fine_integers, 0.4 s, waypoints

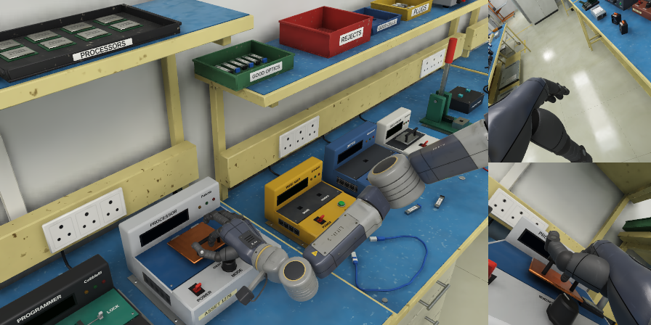R 482 -671 97, 1 -76 -65, 0 -65 76, 0, tips 79 74 78, 21 52 125, 4 102 125, -13 103 122, -29 101 104. L 473 -9 386, -2 -18 -98, -100 -7 3, 96, tips 15 12 123, 21 -106 124, 4 -106 125, -13 -107 122, -28 -104 102. Camera 979 -38 836, -57 -61 -54, -72 69 -2
48156,-67123,9725,22779,58,57,0,7921,7432,7829,2062,5180,12454,397,10247,12532,-1250,10264,12167,-2885,10145,10351,47307,-908,38620,21894,-20454,1650,9600,1502,1195,12310,2112,-10563,12425,396,-10616,12531,-1257,-10692,12153,-2816,-10435,10223

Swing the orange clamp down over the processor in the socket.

48175,-67084,9398,22703,92,-10,0,7865,7486,7835,2183,5531,12507,393,10231,12533,-1256,10266,12164,-2688,10150,10355,47320,-930,38611,21892,-20454,1669,9600,1502,1195,12310,2112,-10563,12425,396,-10616,12531,-1257,-10692,12153,-2816,-10435,10223
